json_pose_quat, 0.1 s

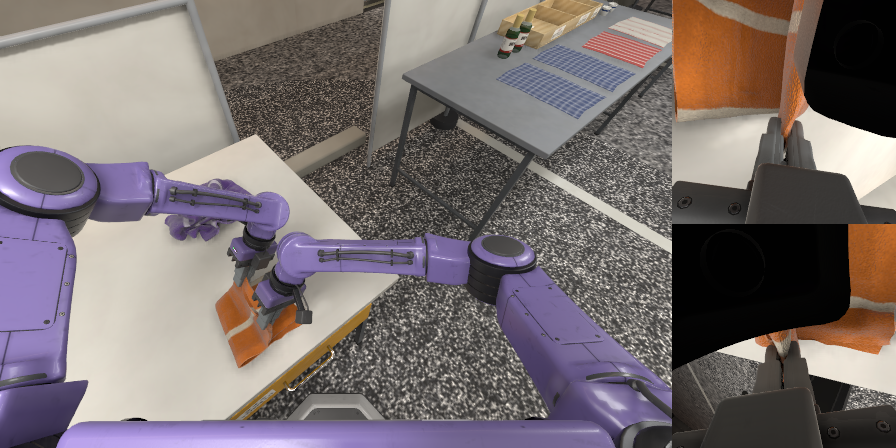R 327 156 867, -33 42 -84, 53 -66 -54, 7. L 427 228 869, -34 42 -84, -53 66 54, 8. Base. Head 0 54. Camera 123 0 1522, 58 0 -81, 0 -100 0
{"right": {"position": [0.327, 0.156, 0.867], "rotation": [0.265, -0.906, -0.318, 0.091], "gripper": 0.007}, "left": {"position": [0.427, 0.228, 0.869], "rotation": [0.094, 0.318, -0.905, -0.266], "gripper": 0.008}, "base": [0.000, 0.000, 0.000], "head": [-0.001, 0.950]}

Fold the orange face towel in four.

{"right": {"position": [0.334, 0.148, 0.863], "rotation": [0.293, -0.897, -0.315, 0.101], "gripper": 0.005}, "left": {"position": [0.432, 0.222, 0.862], "rotation": [0.103, 0.315, -0.897, -0.293], "gripper": 0.005}, "head": [-0.003, 0.950]}
